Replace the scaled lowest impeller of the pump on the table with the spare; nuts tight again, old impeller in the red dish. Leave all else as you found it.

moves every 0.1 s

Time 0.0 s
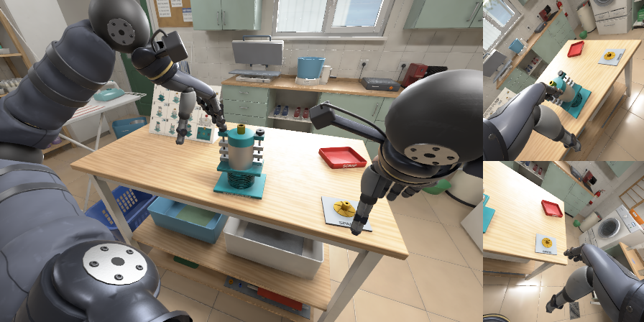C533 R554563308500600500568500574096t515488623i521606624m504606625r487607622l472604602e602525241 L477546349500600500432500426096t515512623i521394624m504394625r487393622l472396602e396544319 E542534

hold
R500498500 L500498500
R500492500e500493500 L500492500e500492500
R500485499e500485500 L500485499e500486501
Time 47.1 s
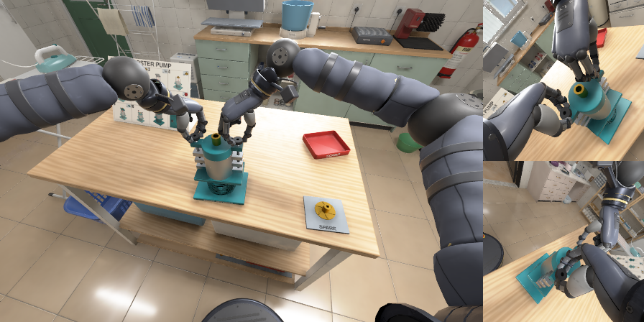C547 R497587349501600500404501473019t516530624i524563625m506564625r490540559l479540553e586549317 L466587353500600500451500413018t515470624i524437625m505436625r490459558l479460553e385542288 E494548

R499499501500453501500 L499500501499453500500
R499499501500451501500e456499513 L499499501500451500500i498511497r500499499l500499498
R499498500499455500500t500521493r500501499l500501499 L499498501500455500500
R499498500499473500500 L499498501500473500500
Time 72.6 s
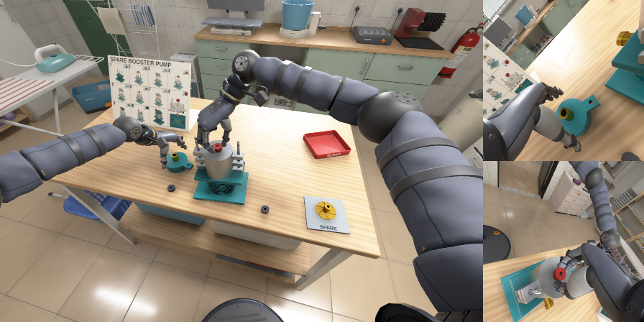C547 R481595351500600500407500464025t515526624i525566626m505565625r490543556l478542551e566551322 L434632377500600500455500411096t515512623i521395624m504394625r487394622l473399604e386566288 E494548

R500499498500550501500t501495500i499507500m500507500r500500503l501498503e539479491
R499499498500544501500t500497500m501505500r500499503l501497504
R500500499500541500500i499502500r500498507l500499504
R500500500500539500500t499500500r500499504l500499502e507468493
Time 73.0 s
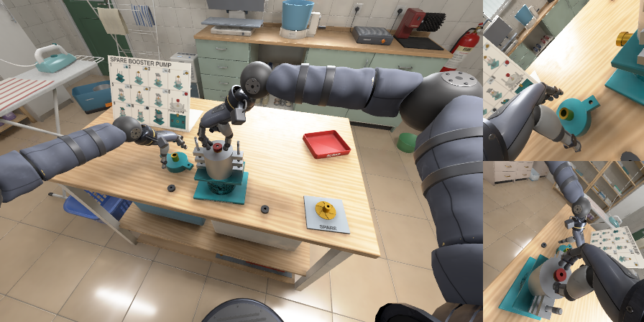C547 R482595351500600500404500529034t516522624i524572626m506571625r490541561l478540555e579542319 L434632377500600500455500411096t515512623i521395624m504394625r487394622l473399604e386566288 E494548

R500500500500537501500r500500504l500500502
R500500499500538501500r500500502l500500502e495484498
R500500499499540500500r500500502e490506504
R499499500500542500500t500502500i500497500m500498500r500499503l501499503e483511507
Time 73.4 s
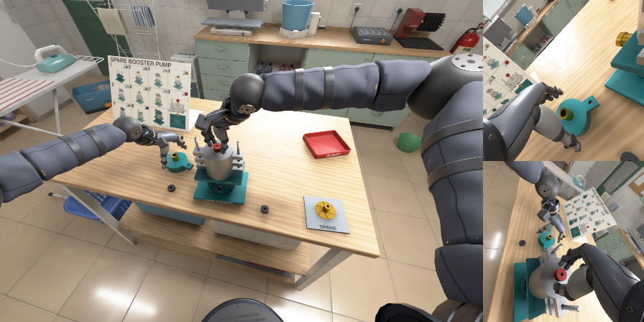C547 R481595351500600500436500577034t515522624i524571626m506571625r490541564l478540558e578535318 L434632378500600500455500411096t515512623i521395624m504394625r487394622l473399604e386566288 E494548

R499500501500547500500t500505500i500494500m500495500 L500500500
R499500501500553500500t500505500i500494500m500495500e460490506
R500499500500555499500t500505500i500494500m500495500
R500499499500555499500t500502500i500494500m500495500
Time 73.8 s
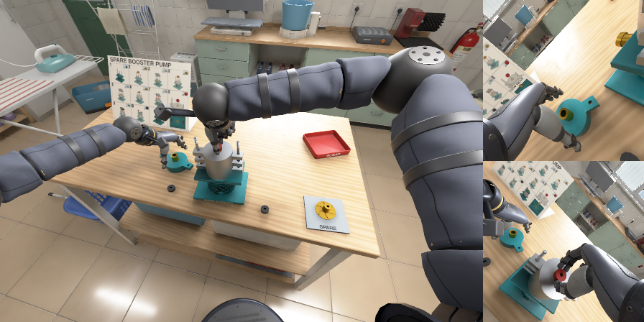C547 R481595351499600500507500600024t514526625i524564626m506565626r490540567l479539560e563534321 L434632377500600500455500411096t515512623i521395624m504394625r487394622l473399604e386566288 E494548

R499500499500540499500t501500500i500494500m500495500
Rt501502499i500498499m500499499
R501501499499488499500t501511497i499495498m500495497r500500498l500501499e510497499
R502500498499462500500t502520494i498492497m500492496r500500497l500500497
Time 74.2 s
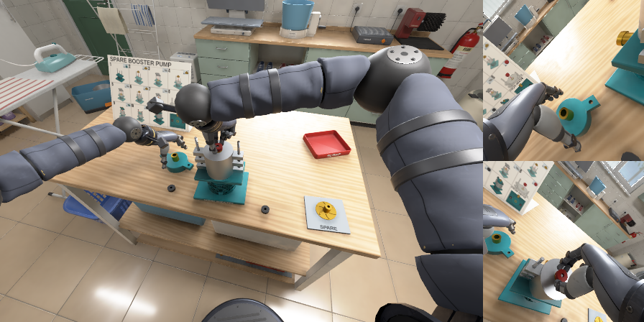C547 R481595351500600500515500599019t516528624i524561625m506564625r490540566l479539559e556534321 L435633377501600500455500411096t515512623i521395624m504394625r487394622l473399604e387566288 E494548

R502499499500448500500t502523493i498489497m500489496l501500497e547504497
R502500500500445500500i498489496r500500497l501500497
R502500500500448500500t500521493r500500497l501501497e540509494
R501500501500453500500t499521493r500500497e529505494
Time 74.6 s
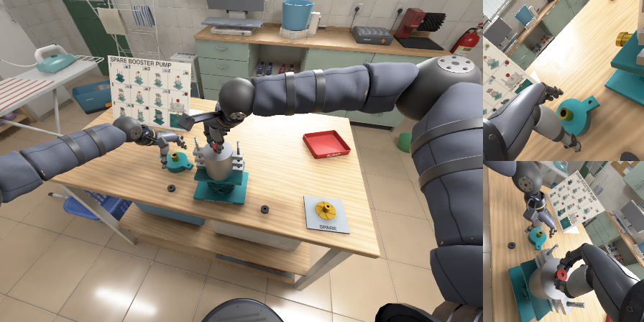C547 R481595351500600500441500581018t517530624i524561625m507563625r490540562l479540555e574536319 L434633377500600500455500411096t515512623i521395624m504394625r487394622l473399604e386566288 E494548

R501499501500457500500r500500497l500500498
R502499501500459501500r500500497l500500498
R502500502500461501500
R501500502500461501500t499521493r500501498l500501498e499519503
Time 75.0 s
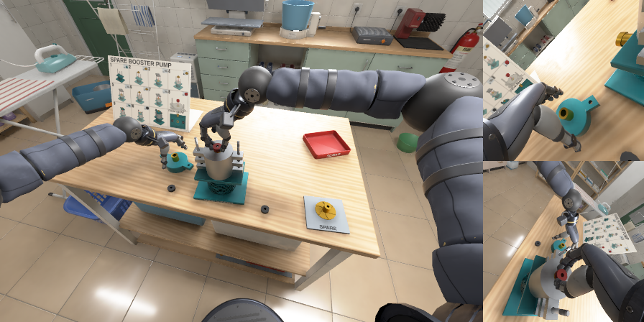C547 R481595351500600500406500533018t517529624i523561625m507563625r491540559l479540553e580542319 L434633377500600500455500411096t515512623i521395624m504394625r487394622l473399604e386566288 E494548

R501499502499461500500
R500499502499461500500e484518506
R500500502500457501500t498521493r499501499l500501499
R500499502500450501500
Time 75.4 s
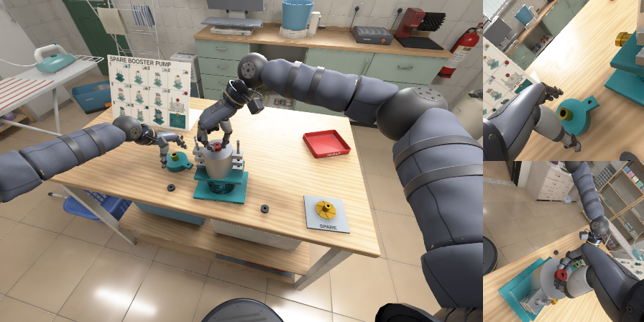C547 R481594351500600501404500472018t517529624i524561625m507563625r490541557l479541551e574549321 L434632377500600500455500411096t515512623i521395624m504394625r487394622l473399604e386566288 E494548

R500499503499446500500e450511508
R499500503499444500500t497521493r500501499
R499500502499455501500t498511497i499494498m499494498
R498499501499477501500t500501500i500499500m500499500r500500501
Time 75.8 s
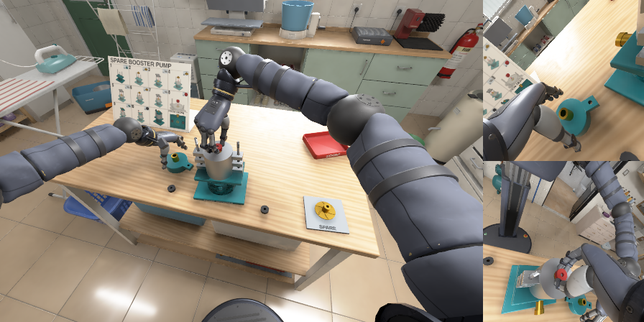C547 R482595351499600500445500417018t517529624i524562625m506564625r490542557l478541551e552553324 L434633377500600500455500411096t515512623i521395624m504394625r487394622l473399604e386567288 E494548

R498500501500504500500t500498500i500501500m500501500r500499501e503497501
R499500501500531500500t499497500i500502500m500503500e534498500
R500500501500548500500t498497500i499503500m500504500
R501499500500554500500t499495500i499506500m500506500r500500501l500499501e555494493
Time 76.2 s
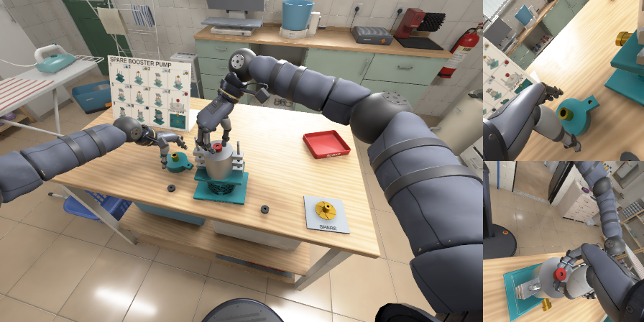C547 R481595351501600501412501452026t517526624i524566626m506567626r490541557l478541551e563552323 L434632377500600500455500411096t515512623i521395624m504394625r487394622l473399604e386566288 E494548

R500499500499553501500t499496500i499506500r500499504l500499504e547485491
R499499499499548502500t499498500l500499503e534476491
R499498498500543501500l501499505
R500500499500540501500t499500500r500500502l500500503
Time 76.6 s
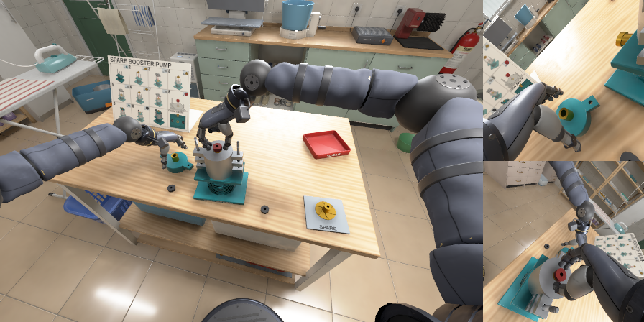C547 R481595351500600500402500520033t516523624i523571626m506571626r490540561l479540556e578543319 L434633377500600500455500411096t515512623i521395624m504394625r487394622l473399604e386566288 E494548

R500500500500538501500i501500500r500500502l500500503e503467493
R500500500500538500500r500500502l500500502
R500499499500538500500r500500502e491482498
R499499499500540500500r500500502e491505504
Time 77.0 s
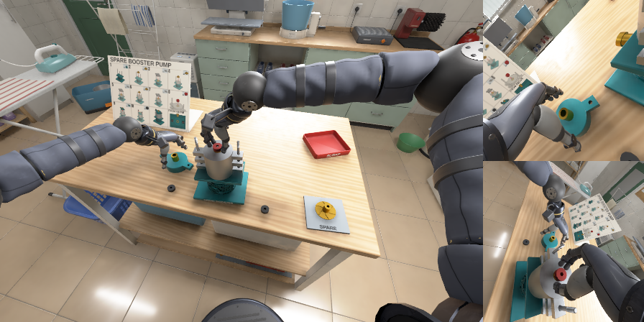C547 R482595351500600500423500564034t515523624i524571626m506571626r490540564l478540558e577531317 L434633377500600500455500411096t515512623i521395624m504394625r487394622l473399604e386566288 E494548

R499499500500542501500t500504500i500494500m500495500r500500502l501499501e483514508
R500500501500548500500t500505500m500494500
R500500501499553500500t500505500i500493500m500494500
R499500500500555500500t500504500i500493500m500494500e451491504
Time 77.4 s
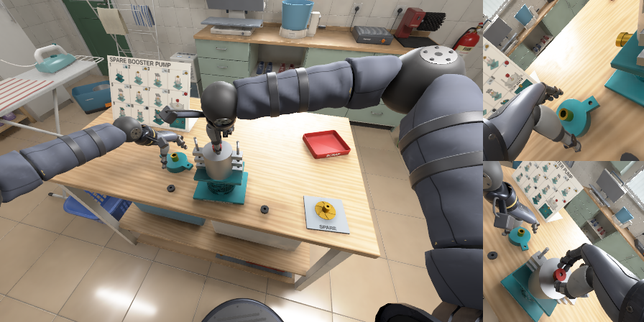C547 R481595351499600500493500600024t515526625i524565626m506565626r490540566l479539559e566533320 L434632377500600500455500411096t515512623i521395624m504394625r487394622l473399604e386566288 E494548

R499500499500552499500t501500500i500493500m500494500
R499499499500533499500t500501499i499498499m500498499
R500500499499509499500t501510497i498496498m499495497r500501499l500500499
R501500499499480499500t502519495i498493497m499491495r500500497l500500498
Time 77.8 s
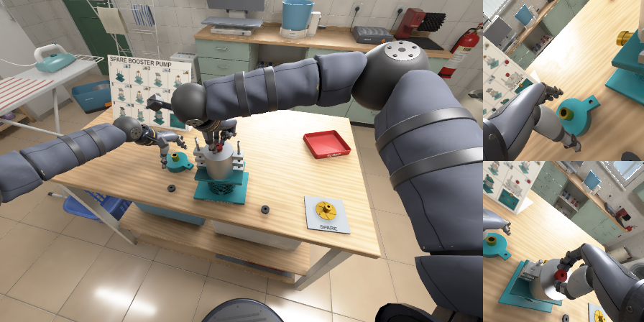C547 R481595351500600500526500596021t515527624i524562625m506564626r490540565l479539559e554532320 L435633377501600500455500411096t515512623i521395624m504394625r487394622l473399604e387566287 E494548

R501500499500456500500t503521494i499491497m499490495l500500497e539500498
R502499499500446500500t501517496i499492498m500491497r500500497
R501499500500446500500t500519494i499491497m500490496r500500497l501501497
R501500500500450500500t499520494i498490497m500489496r500500497e538508494
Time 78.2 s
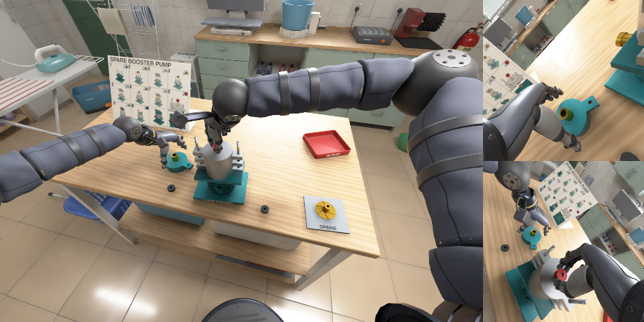C547 R481595351500600500452500588019t517529624i524561625m506564625r490540561l479539555e571534320 L434632377500600500455500411096t515512623i521395624m504394625r487394622l473399604e386566288 E494548

R501499500500455501500t499521493i498489496m500489495r500500497l501501498
R501499501500459501500t498521493r500500497l500500498e517509497
R500499501500461501500l500500498
R500500501500461500500
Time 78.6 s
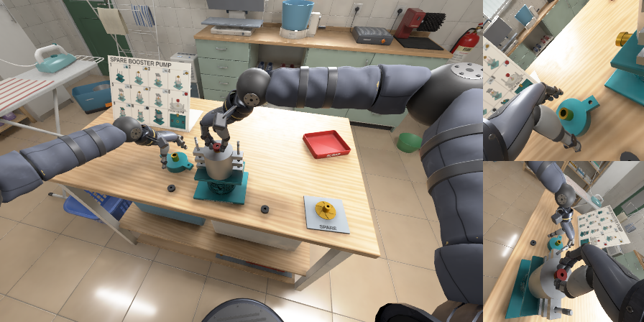C547 R481595351500600500410500544018t516529624i524561625m505564625r491540558l479540553e580538318 L434632377500600500455500411096t515512623i521395624m504394625r487394622l473399604e386566288 E494548

R500499501500461500500r499501499l500501498e497519504
R500499501499460501500
R500499502499459501500
R500499502499454501500t498521493r500501499l500501499e470520509
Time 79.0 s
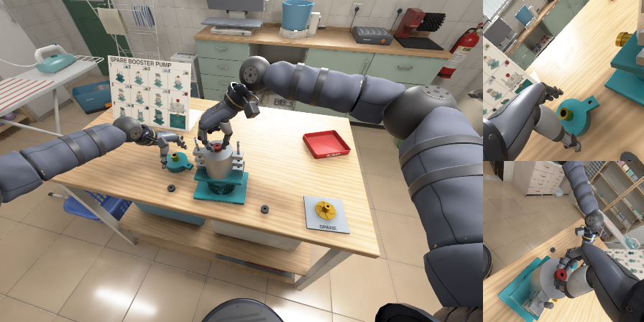C547 R481595351500600500401500484018t517529624i524561625m506564625r490541557l479541551e576548321 L434632377500600500455500411096t515512623i521395624m504394625r487394622l473399604e386566288 E494548

R500499501500448500500
R499499501500445500500
R499499501499445500500t498518494i498490497m500490496r500501499e439502504 Le500500500
R499499501499461501500t499508498i499496499m500495499
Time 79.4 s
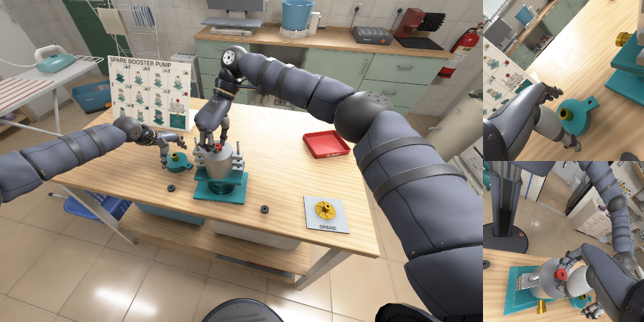C547 R482595351500600501435501424018t516530624i525562625m506564625r490542556l478542551e555552324 L434632377500600500455500411096t515512623i521395624m504394625r487394622l473399604e386566288 E494548

Rt500499500i500501500m500501500r500500501
R499499500499513500500t500498500i500501500m500502500r500499501
R499500501499538500500t499497500i500502500m500503500e541500499
R500500501500551500500t499497500i500503500m500504500
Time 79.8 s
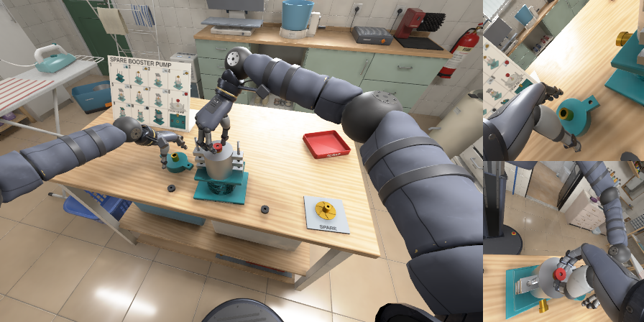C547 R481595351501600500419501441025t516526624i525565626m506566626r490541557l478542551e559552323 L434633377500600500455500411096t515512623i521395624m504394625r487394622l473399604e386566288 E494548

R501500499500554500500t499495500i499507500m500505500r500500502l500500502
R500499498500551501500t499497500i499507499r500500504l500499503e543482491
R499498499500546502500i499504500r500499503l501498506e531469490
R499499499500542502500m501501500r500499506l500499504
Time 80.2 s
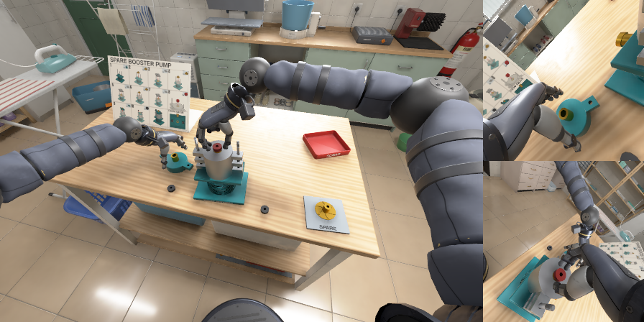C547 R481595351500600501401500510033t516523624i524572625m506571625r490540560l479540555e577544320 L434633377500600500455500411096t515512623i521395624m504394625r487394622l473399604e386566288 E494548

R500500499499539501500
R500499500499537500500r500500504l500500502
R500500500500536500500
R500500499500538500500r500500502e491486499
